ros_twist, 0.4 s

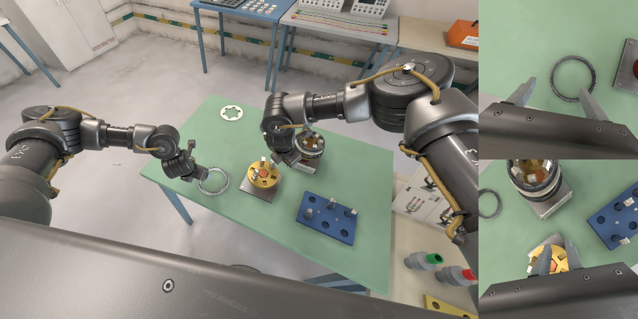R 554 -78 169, 28 -23 -93, -65 -76 -1, 27. L 485 249 94, 42 -1 -91, -18 -98 -7, 84. Base. Camera 121 15 759, 56 11 -82, 19 -98 0

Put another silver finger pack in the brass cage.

right_twist: {linear: {x: -0.077, y: -0.207, z: -0.002}, angular: {x: -0.01, y: -0.02, z: 0.35}}
right_gripper: {position: 0.033}
left_twist: {linear: {x: 0.000, y: 0.000, z: 0.000}, angular: {x: 0.00, y: 0.00, z: 0.00}}
left_gripper: {position: 0.084}
cmd_vel: {linear: {x: 0.000, y: 0.000}, angular: {z: 0.000}}
